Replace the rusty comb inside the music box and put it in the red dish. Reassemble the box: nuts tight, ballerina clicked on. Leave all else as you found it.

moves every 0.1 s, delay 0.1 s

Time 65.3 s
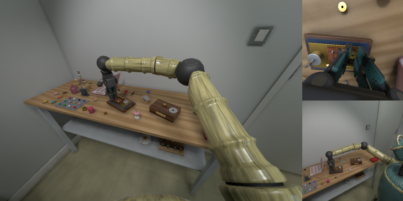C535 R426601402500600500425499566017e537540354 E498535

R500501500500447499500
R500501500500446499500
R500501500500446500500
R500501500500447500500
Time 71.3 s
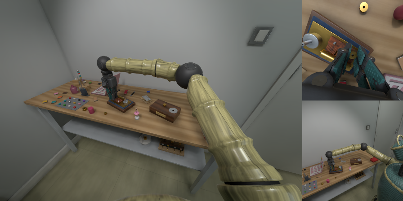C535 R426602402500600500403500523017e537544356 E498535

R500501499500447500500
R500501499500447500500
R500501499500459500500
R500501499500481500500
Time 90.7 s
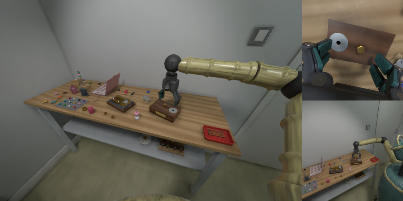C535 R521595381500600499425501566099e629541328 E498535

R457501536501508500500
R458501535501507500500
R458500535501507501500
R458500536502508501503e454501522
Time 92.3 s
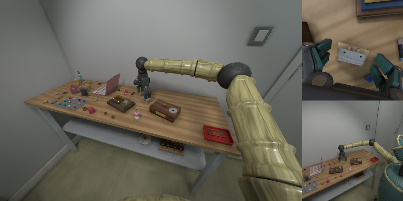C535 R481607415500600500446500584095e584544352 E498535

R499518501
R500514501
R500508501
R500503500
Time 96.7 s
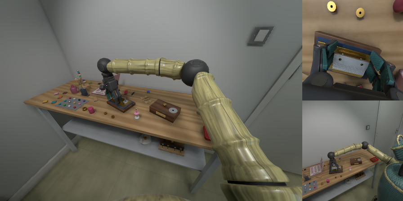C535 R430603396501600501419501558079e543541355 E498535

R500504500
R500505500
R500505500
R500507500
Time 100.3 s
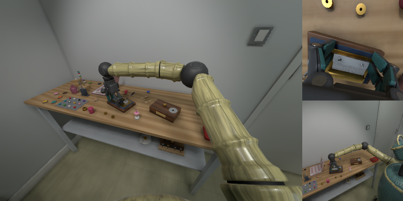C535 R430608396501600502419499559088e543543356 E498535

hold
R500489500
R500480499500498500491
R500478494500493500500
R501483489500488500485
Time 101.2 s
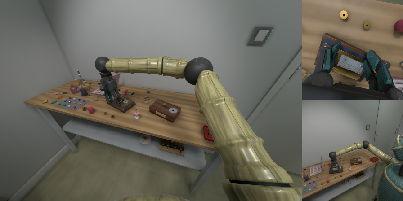C535 R430600388500600502408499539059e547539355 E498535

R503504467499484501500
R503505467499484500491
R502507471499484500500
R502510476499485500496
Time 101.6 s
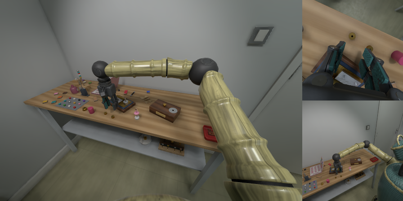C535 R432602373499600502401498515040e552540355 E498535

R502511485499488500500
R501511493499492500500
R500508498499496500500
hold
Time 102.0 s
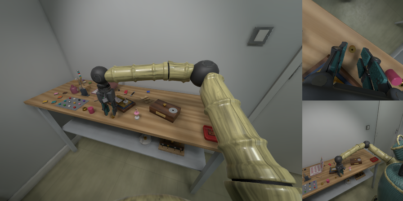C535 R433606366498600501400498497036e554542356 E498535

hold
hold
R499508501500500500496
R500516502500500500494
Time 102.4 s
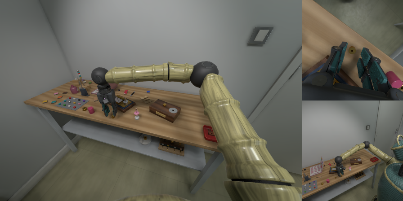C535 R433607366498600500400498496036e554543356 E498535

R500518501
R500514500
R500508500
hold
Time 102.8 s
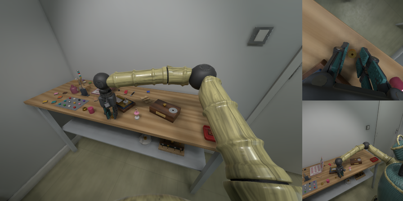C535 R433614367498600500400498496030e553546357 E498535

hold
R500499499500500500481
hold
hold
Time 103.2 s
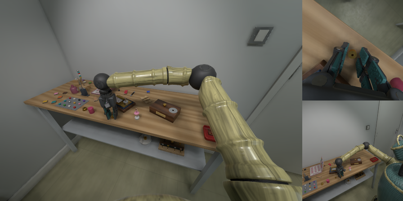C535 R433614366498600500400498496024e553547357 E498535

hold
hold
R500500500500500500494
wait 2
R500488500500498500500
R499475502500495500500
R498467509500490499500
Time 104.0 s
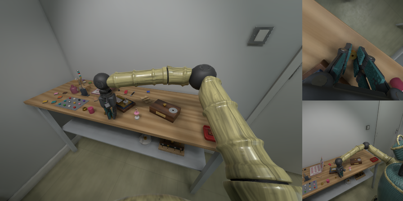C535 R433613366498600500400498494017e554546357 E498535

R496467518500486499500
R494474533500484500500
R493483543500484500500
R492488547501485500500
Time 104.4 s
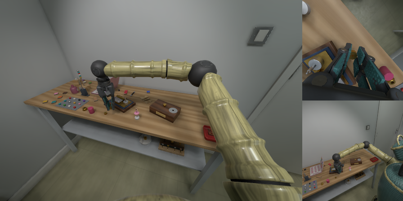C535 R431599375499600499403499476017e551542356 E498535

R491489547501485500500
R491490546501485500500
R492495542501486500500
R495506526502490500500
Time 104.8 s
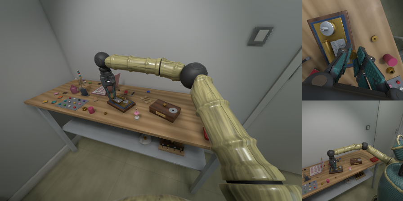C535 R427594395499600498411499454017e541545357 E498535

R499514510502493500500
R500512501
hold
hold
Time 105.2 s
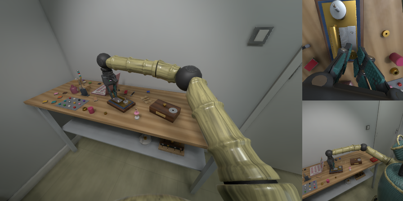C535 R426598402499600500417499444017e538548357 E498535

hold
hold
R499501500
R499503499
R499504499
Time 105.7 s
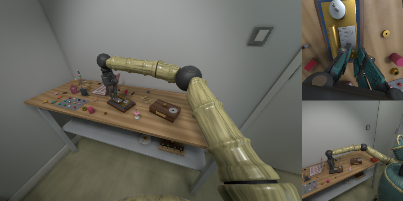C535 R426598402499600500417499444017e538548357 E498535

R499504500
R499504500
R500505499
R500505499
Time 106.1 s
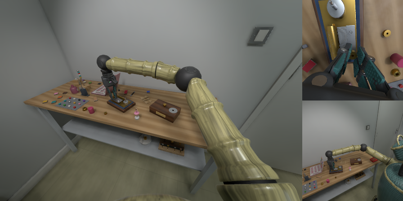C535 R426600402499600500417499444017e538549357 E498535

R500507500
hold
R500500500
hold
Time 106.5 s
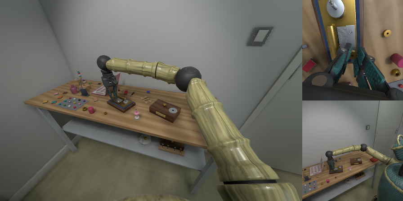C535 R426600402499600500417499444017e538549358 E498535

hold
hold
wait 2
R500501499
R500502499
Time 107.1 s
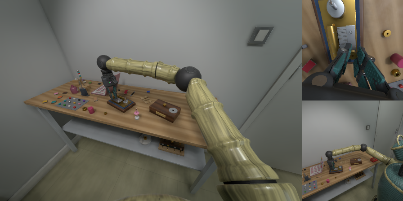C535 R426600402499600500417499444017e538549357 E498535

R500503500
hold
R500502500
hold
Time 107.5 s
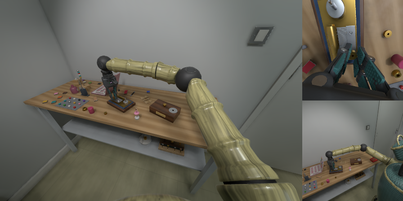C535 R426601402499600500417499444017e538549357 E498535

R500502500
R499502500
R499503500
R499503500
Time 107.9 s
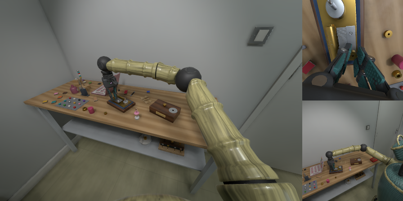C535 R426602402499600500417499444017e538550358 E498535

hold
hold
R499504500
hold
R500504501
R500503500
R499503499
R499504499
hold
R498503500
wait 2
R498504501
R498504502
R499504502
hold
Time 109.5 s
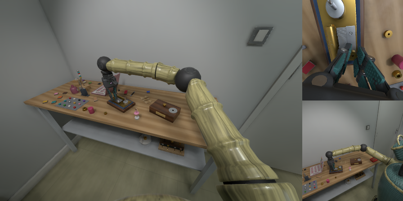C535 R426602402500600500417499444016e537550358 E498535

R500503501
R501504500
R501504499
hold
R501503499
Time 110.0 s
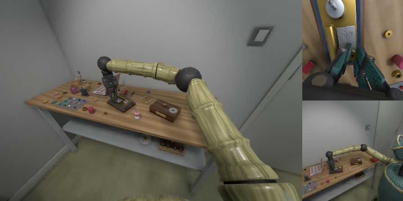C535 R426602402499600500417499444016e539550358 E498535

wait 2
R502504498
R502503497
R502503496
R500500500500500500500
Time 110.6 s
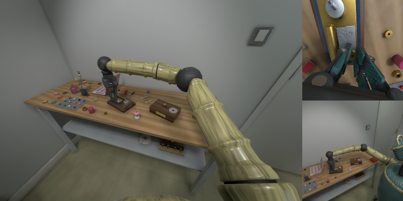C535 R426602402499600501417499444016e539550358 E498535

hold
hold
hold
hold
R500500501500521500500
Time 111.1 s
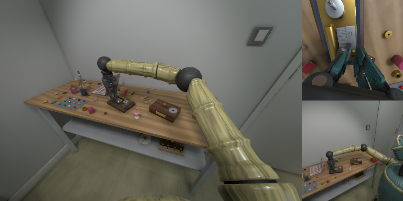C535 R426602402499600501417499444016e539550358 E498535

R500500501500542500500
R500500501499551501500
R500500501499551501500
R500500501500551500500
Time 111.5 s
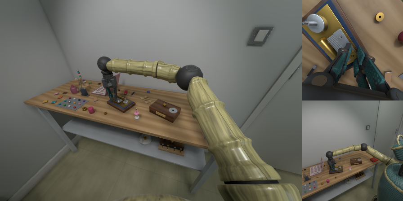C535 R426602402499600500400499500017e539547357 E498535

R500500501500551500500
R500500501500552501500
R500500501500553501500
R500499501500554500500
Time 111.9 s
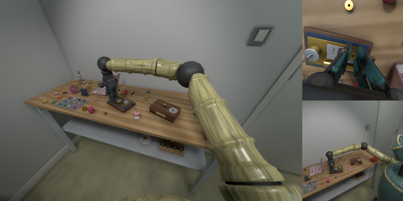C535 R426602402499600501428499570017e538543356 E498535

R500499501499554500500
R500499501499554501500
R500499501500554501500
R500499501500553500500
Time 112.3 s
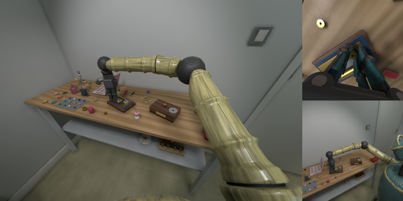C535 R426602402499600500500500600017e537538354 E498535

R500499501500553500500
R500499501500554500500
R500499501500554500500
R500499501500554501500
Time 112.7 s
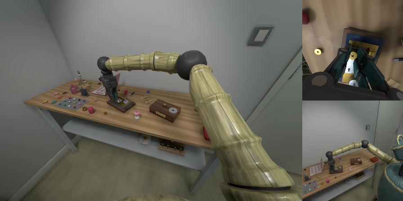C535 R426602402499600501572500570017e536532351 E498535

R500499501500554501500
R500499501499553501500
R500499501499553500500
R500499501500553500500
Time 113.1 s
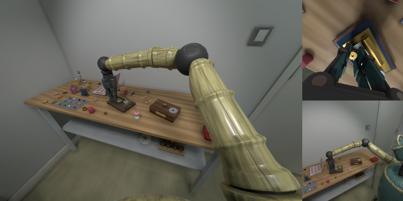C535 R426602402499600500600501497017e533525348 E498535

R500499501500554500500
R500499501500554500500
R500499501500553500500
R500499501500553500500e486481486
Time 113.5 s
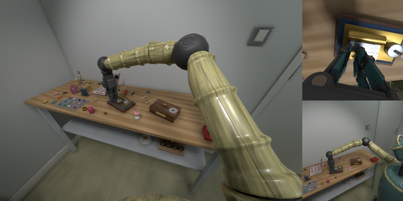C535 R426602402499600500567501426017e530518344 E498535

R500499501500552500500
R500499501500537500500
R500499501500516500500
hold
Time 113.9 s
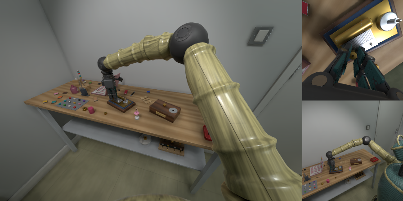C535 R426602402499600501511501401017e525512339 E498535

hold
R500498501500488500510
R500497501500475500500
R500498500501461500500
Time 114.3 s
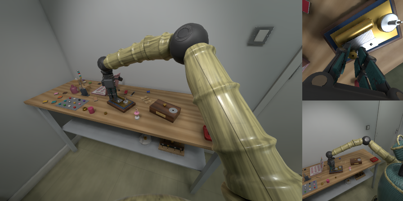C535 R426602402499600501517501401021e525512339 E498535

R500499500501450499500
R500500500501445499500
R500501500500445500500
R501500500500445500500
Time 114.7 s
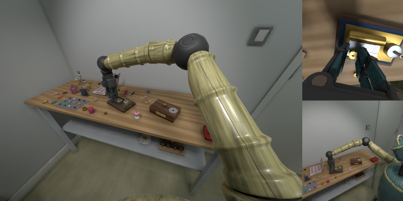C535 R426602402499600501582501443027e530518344 E498535

R500500500501445499500e507515509
R499500500501446499500
R500500500501447500500
R501500500500448500500
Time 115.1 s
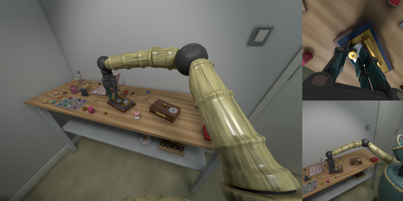C535 R426601402499600501598501521027e533526348 E498535

R500500499500448499500
R499500499501448499500
R499500500501447500500
R501500500500447500500
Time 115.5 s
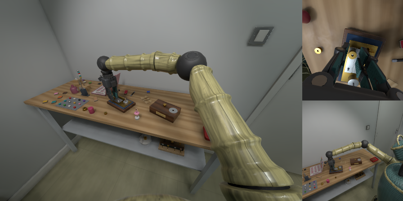C535 R426601402499600501554500584027e536532352 E498535

R500500500500448499500
R499500500501448499500
R499501500501447500500
R500500500500447500500
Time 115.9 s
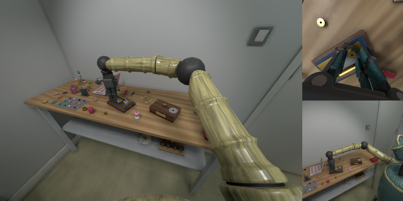C535 R426601402499600501478499597027e537539354 E498535

R500500499500448499500
R500500499501448499500
R500500499501448500500
R500500501500448500500
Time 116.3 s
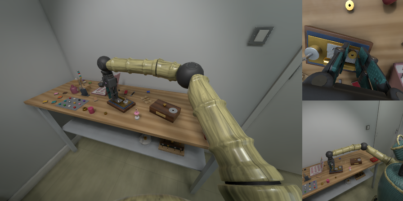C535 R426602402499600501415499553027e538544356 E498535

R500500500500447499500
R500501500501447499500
R500500500501448500500
R500500500501455500485
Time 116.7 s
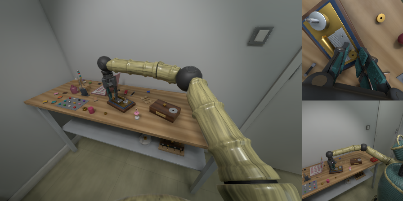C535 R426602402499600501403499476027e539548357 E498535

R500500499500484500500
R500500499500516500500e500489497
R500499500500538500500
R500499500499548500500
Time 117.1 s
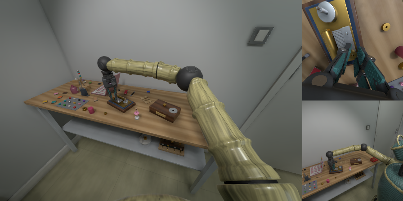C535 R426602402498600501405499468017e539548357 E498535

R500499500499552500494e498486495
R500499500500553500500
R500499500500553500500
R500499500499552500500
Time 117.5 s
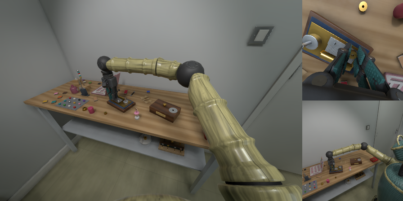C535 R426602402499600501410499544017e538542356 E498535

R500499500499552501500
R500499500500552501500
R500499500500553500500
R500499501500553500500
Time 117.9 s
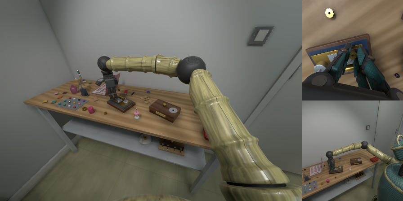C535 R426602402498600501468499595017e538537354 E498535

R500499501500552500500
R500499501499552500500
R500499501499553501500
R500499500500553501500
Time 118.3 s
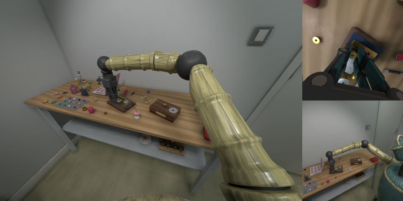C535 R426602402499600500545500589017e536532351 E498535

R500499500500553500500
R500499500500554500500e491480490
R500499501500555500500
R500499501499555500500
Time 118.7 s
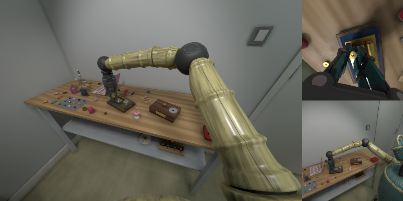C535 R426602402499600501596501529017e533525348 E498535

R500499501499555500500
R500499500500555500500
R500499500500555500500
R500499500500555500500e485480485
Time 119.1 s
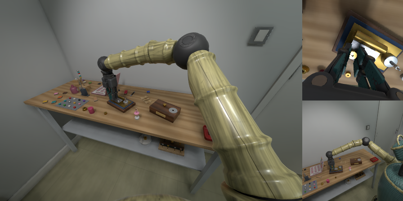C535 R426602402499600500586501449017e529518343 E498535

R500499500500555500500
R500499500500556500500
R500499501499545500500
R500498501500523500500
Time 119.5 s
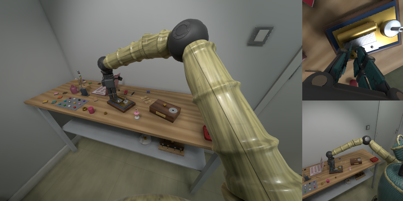C535 R426602402498600501521501402017e523510337 E498535

hold
hold
hold
R500499500500488500510e509510509
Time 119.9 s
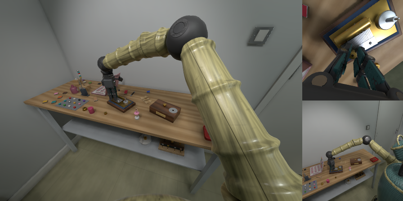C535 R426602402499600501509501400017e521508335 E498535

R500499500500474500500e516517515
R501499501501460500500
R499500500501450499500
R499500499501446499500
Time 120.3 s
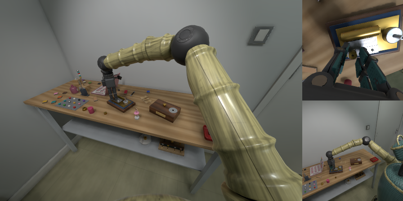C535 R426601402498600501543501410027e526513340 E498535

R500501500500446500500
R501500500500449500500
R500500500501452500500e506509506
R499500499501451500500
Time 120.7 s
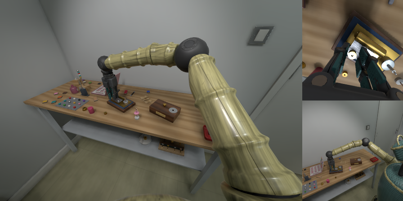C535 R426601402499600500597501477027e531521345 E498535

R500500499501448499500
R501501500501447499500
R500500500500447500500
R499499499500447500500
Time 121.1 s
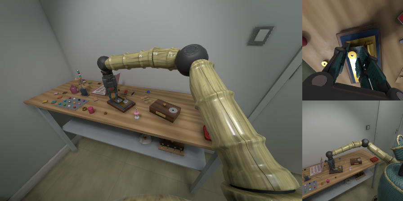C535 R426602402499600501586500552027e534526349 E498535

R499500500501447499500e504512506
R500501500501448499500
R500500500500448500500
R501500500500448500500
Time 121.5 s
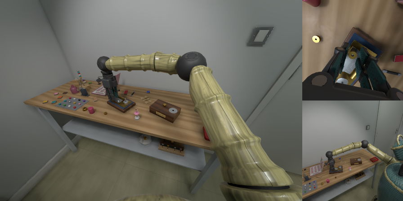C535 R426602402499600501532499595027e536533352 E498535

R500500501501447500500
R499500499501447499500
R499500499501448499500
R500500500501448499500
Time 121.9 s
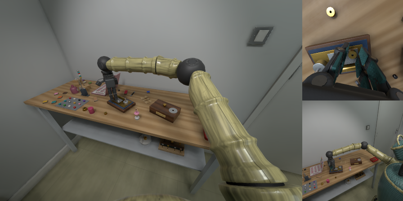C535 R426602402499600501447498585027e538539354 E498535

R500500500500448499500
R500500500500447500500
R500500500501447500500
R500500500501448500500
